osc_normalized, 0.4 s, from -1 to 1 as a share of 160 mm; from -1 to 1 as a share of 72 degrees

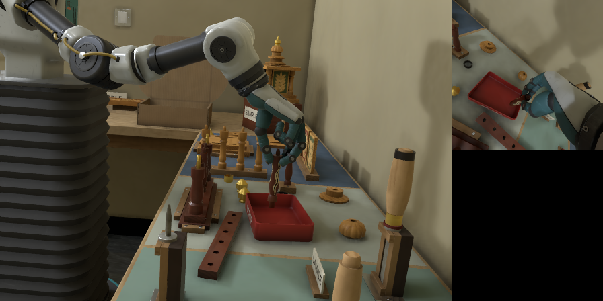R 643 -468 929, -1 1 -100, 100 10 -1, 9, tips 15 36 123, 24 60 125, 6 59 124, -10 43 56, -22 42 51. Base. Camera 568 -1233 1117, -2 97 -23, 100 4 7

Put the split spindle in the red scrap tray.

[0.080, -0.046, -0.011, 0.000, -0.002, 0.005, 1.00, 0.000, 0.000, 0.000, 0.000, 0.000, 0.000, 0.000, 0.000, 0.000, 0.000, 0.000, 0.000, 0.000, 0.000, 0.000, 0.000, 0.000, 0.000]
